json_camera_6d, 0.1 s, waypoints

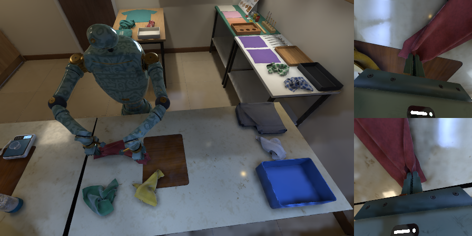R -516 228 1036, 0 62 79, 10 78 -61, 3. L -220 249 1008, 11 61 79, -9 -78 61, 4. Base. Camera 981, -1 -61 -79
{"right": {"position": [-0.516, 0.228, 1.036], "rotation": [0.995, -0.079, 0.057, 0.097, 0.783, -0.614], "gripper": 0.003}, "left": {"position": [-0.220, 0.249, 1.008], "rotation": [-0.990, 0.139, 0.031, -0.091, -0.783, 0.615], "gripper": 0.004}, "base": [0.000, 0.000, 0.000]}

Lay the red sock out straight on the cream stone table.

{"right": {"position": [-0.516, 0.229, 1.036], "rotation": [0.996, -0.075, 0.045, 0.087, 0.785, -0.613], "gripper": 0.001}, "left": {"position": [-0.221, 0.250, 1.008], "rotation": [-0.991, 0.132, 0.026, -0.088, -0.781, 0.618], "gripper": 0.002}, "base": [0.000, 0.000, 0.000]}
